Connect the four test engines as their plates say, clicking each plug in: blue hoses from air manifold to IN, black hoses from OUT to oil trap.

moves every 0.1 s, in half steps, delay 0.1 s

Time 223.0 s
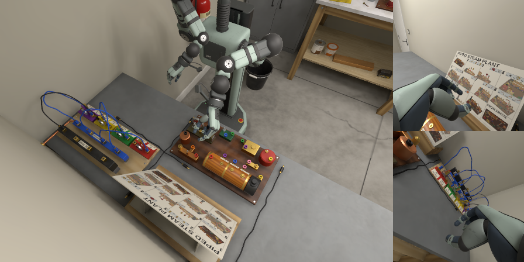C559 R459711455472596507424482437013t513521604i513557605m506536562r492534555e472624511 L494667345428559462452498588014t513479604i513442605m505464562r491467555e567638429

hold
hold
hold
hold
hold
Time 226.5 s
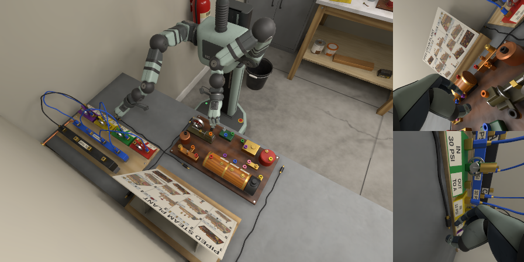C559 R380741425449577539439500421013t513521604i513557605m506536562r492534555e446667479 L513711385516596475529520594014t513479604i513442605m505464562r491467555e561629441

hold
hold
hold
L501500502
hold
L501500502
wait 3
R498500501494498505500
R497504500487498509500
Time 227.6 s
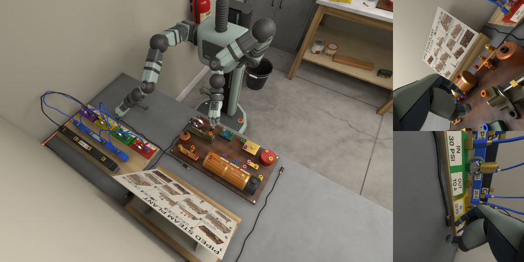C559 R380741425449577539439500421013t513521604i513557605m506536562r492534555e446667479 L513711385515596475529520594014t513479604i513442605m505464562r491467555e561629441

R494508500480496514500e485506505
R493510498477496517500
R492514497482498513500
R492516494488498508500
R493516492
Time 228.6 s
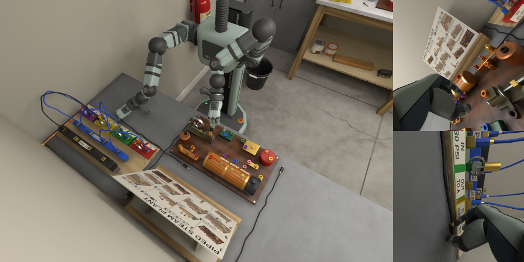C559 R377747423438575524443478421012t511523604i513557605m506536562r492534555e443671480 L513711385515596475528520594014t513479604i513442605m505464562r491467555e561629441

R508500509503500497500
R509500511509500495500t502497501
R512500511515500490500t502496501
R512498511518500487500t502496501
R509496508518500487500
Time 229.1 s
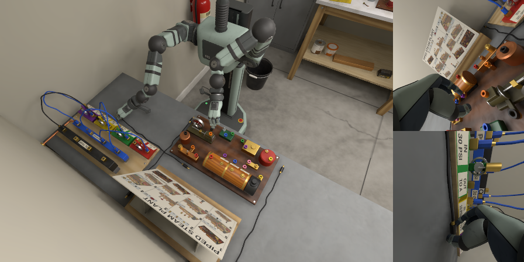C559 R379747425441576529442485420013t512522604i513558605m506536562r492534555e443669480 L513711385515596475529520594014t513479604i513442605m505464562r491467555e561629441

R507494505516500489500t500499500i500499501
R501486502511500491500t500501500i500498501
R497480500t499501499i500498500
R497484500
Rt499501500
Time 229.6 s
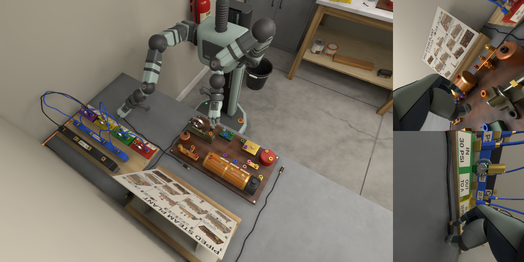C559 R381744426448577537442500419014t513520605i513557606m506536562r492534555e444667480 L513711385515596475529520594014t513479604i513442605m505464562r491467555e561629441

Ri500501500
hold
hold
R500500500500506500500
R502502496501510502500
R500508494501508502500
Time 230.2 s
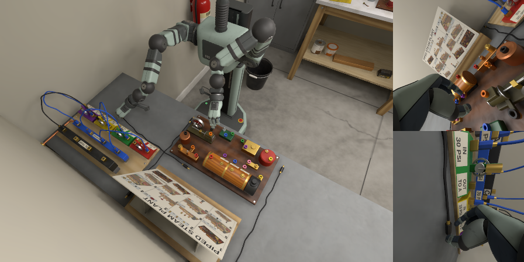C559 R380744426449577538440500420013t512521605i513558605m506536562r492534555e445668480 L513711385515596475529520594014t513479604i513442605m505464562r491467555e561629441

R502514496500506500500
R501514502
R501510504
R501506504
hold
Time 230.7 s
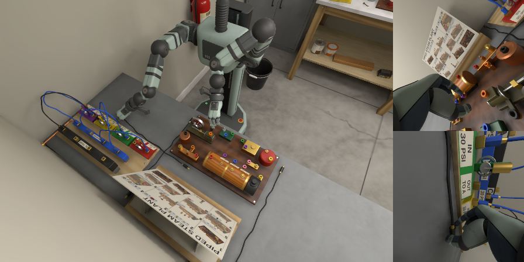C559 R381747424450577541436500423013t512521605i513558605m506536562r492534555e446673477 L513711385515596475529520594014t513479604i513442605m505464562r491467555e561629441

hold
R501500502t501503500i500498500
R501502502t500506500i500494500
hold
Rt501507500i501493500
Rt501506500i501493500
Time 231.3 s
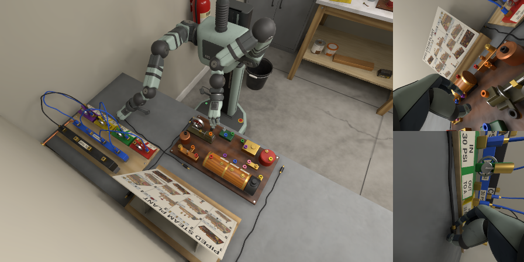C559 R381747424450576541436500423008t512525605i512555606m506536562r492534555e446674477 L513711385515596475528520594014t513479604i513442605m505464562r491467555e561629441

Rt501506499i501492499
Rt500503499i501491499
Rt501510497i502487496m500500499r500500499
Rt502519493i504478491m500500497r500500498
Rt504527488i506472486r500500497
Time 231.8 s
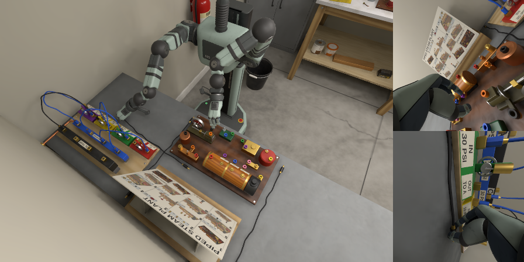C559 R381747424450576541436500423002t512529605i513551607m506536562r492534555e446674477 L513711385515596475528520594014t513479604i513442605m505464562r491467555e561629441

Rm500500497
R501502504t503527488m500500497r500500498
R501496504r500500498
R501488504t504527488m500500497r500500498
R501474504500502500500t504524490i505477489r500500498
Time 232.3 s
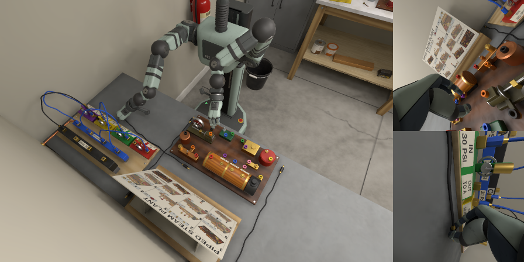C559 R381747424450576541436500423001t512530605i513550606m506537558r492534552e446674477 L513711385515596475529520594014t513479604i513442605m505464562r491467555e561629441

R500462506500504500500t503516494i503484494m500500497r500500498
R502456514500506500500t502514495i502487495r500500498
R502456524500508500500m500500498r500501498
R502464543500512500500m500501498
R502474561500514500500t502514495
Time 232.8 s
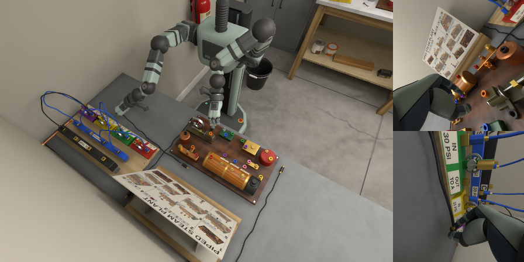C559 R381738427452576543433500426002t512529605i513550606m506537554r492534549e447667479 L513711385515596475529520594014t513479604i513442605m505464562r491467555e561629441

R503484577500516500500
R505494585500516500500r499501499
R505496588500516500500
R503496587500516500500
R505496585500516500500e476474536
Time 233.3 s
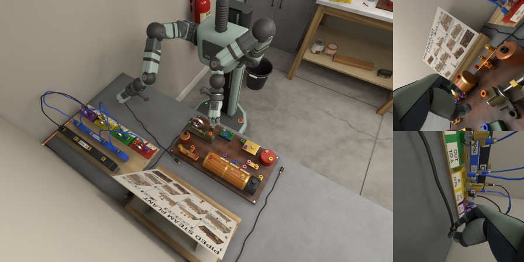C559 R382735447458576549424500435002t512529605i513550606m506538553r491535547e443655487 L513711385515596475529520594014t513479604i513442605m505464562r491467555e561629441

R506496587500518500500
R505496588500518500500
R503496587500516500500
R505496585500516500500
R505496585502516499500
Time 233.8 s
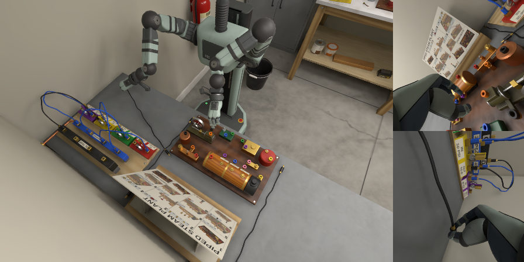C559 R384734470466577555415500448002t512529605i513550606m506538553r491536547e438647498 L512711385515596475529520594014t513479604i513442605m505464562r491467555e561629441

R505496588502518499500
R505496588500518500500
R505496585500518500500
R505496585500518500500
R505496585500518500500e496484532
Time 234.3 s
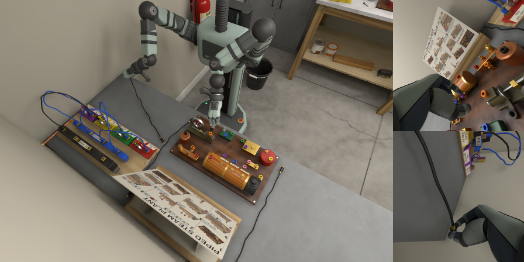C559 R385733493476577559407500462002t512529605i513550606m506538553r491536547e434642509 L512711385515596475529520594014t513479604i513442605m505464562r491467555e561629441

R505496585500518500500e502482530
R506494587500518500500
R506496587502518499500t503514495r500501500
R506496587502518499500
R503496584500516500500
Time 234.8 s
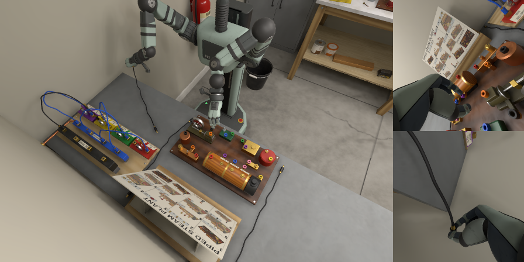C559 R387732517486577563402500478002t512529605i513550606m506538553r491536547e433637520 L513711385515596475529520594014t513479604i513442605m505464562r491467555e561629441

R504496575500516500500
R505496564500514500500
R503496547500510500500
R503498531500506500500
R503498516
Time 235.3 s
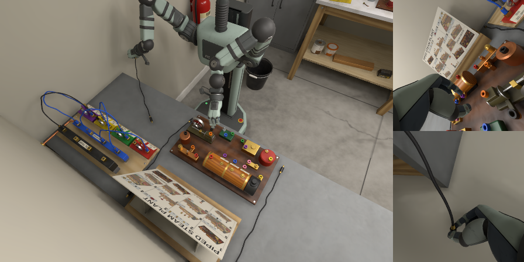C559 R388732535495577564400501491002t513529605i513550606m506538553r491537547e432636531 L512711385515596475529520594014t513479604i513442605m505464562r491467555e561629441

hold
hold
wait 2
R502498499
hold
hold
